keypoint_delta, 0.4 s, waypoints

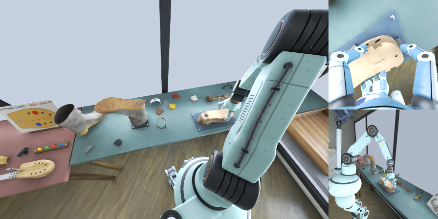R 434 657 406, 12 99 3, 68 -6 -73, 81, tips 0 -48 147, 43 26 147, -40 23 147. Base. Camera 717, 0 84 55, 100 0 0

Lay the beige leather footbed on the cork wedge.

R502511499509498489487501510t500502500i497498500m503499499 B500500500
